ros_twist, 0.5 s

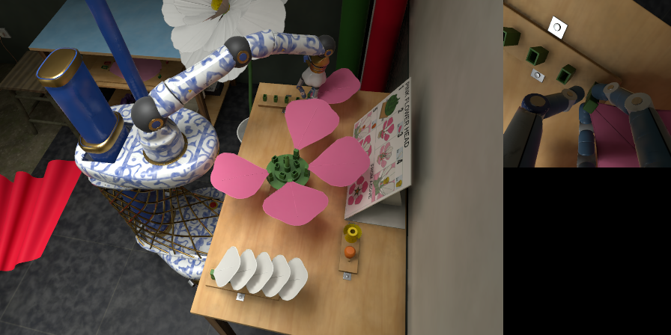R 507 393 819, -22 -1 -98, 98 0 -22, 12, tips 0 -12 147, 14 7 148, -14 7 147. Base. Camera 635 -702 1933, -21 53 -82, 97 21 -11

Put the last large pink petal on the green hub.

twist: {linear: {x: 0.001, y: 0.001, z: 0.046}, angular: {x: 0.00, y: 0.00, z: 0.00}}
gripper: {position: 0.000}
thumb: {thumb_x: 0.000, thumb_y: 0.000, thumb_z: 0.000}
index: {index_x: -0.004, index_y: 0.000, index_z: -0.002}
middle: {middle_x: 0.000, middle_y: 0.000, middle_z: 0.000}
cmd_vel: {linear: {x: 0.000, y: 0.000}, angular: {z: 0.000}}
